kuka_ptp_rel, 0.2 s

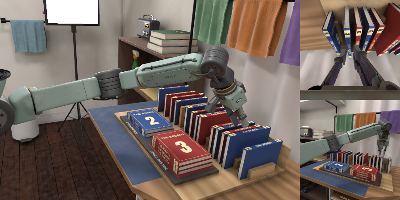R joints -12 94 70 69 -57 -89 -49, 939 -229 184, 59 0 -81, 6 100 4, 19. Torso joints 604. Base. Camera 339 -748 526, 42 83 -36, 90 -43 5

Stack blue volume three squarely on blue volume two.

PTP_REL {A1 1.72, A2 0.05, A3 -0.35, A4 -3.35, A5 0.06, A6 -0.04, A7 -1.25}
